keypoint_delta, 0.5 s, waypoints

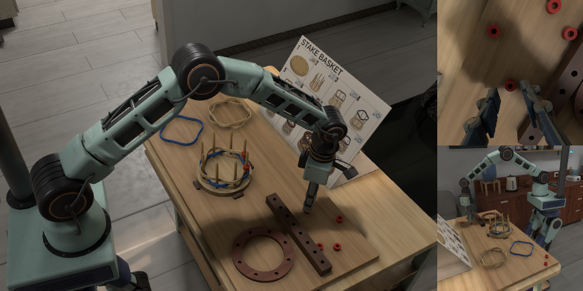R 254 971 776, -1 100 1, -36 1 -93, 34. Base. Camera 1874, 0 70 71, 100 0 0

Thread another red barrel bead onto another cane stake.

R499529500501500501501501501
